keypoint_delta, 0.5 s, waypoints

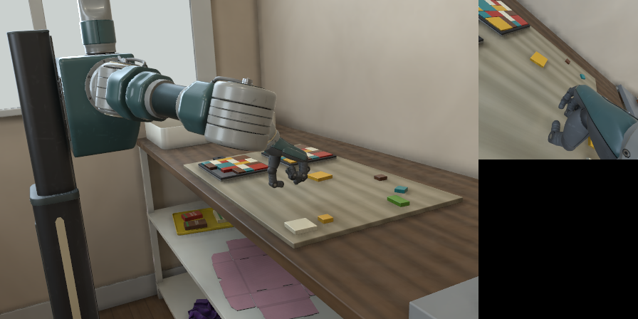R 98 351 1042, 0 100 1, 93 -1 37, 15, tips 17 26 107, 17 68 108, 7 44 74, -10 40 66, -21 39 59. Base. Camera 400, -2 25 97, 100 7 0

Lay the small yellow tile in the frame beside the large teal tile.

R558513379503501501495501496t500500500i500500500m500500500r500500499l500500500 B500500500
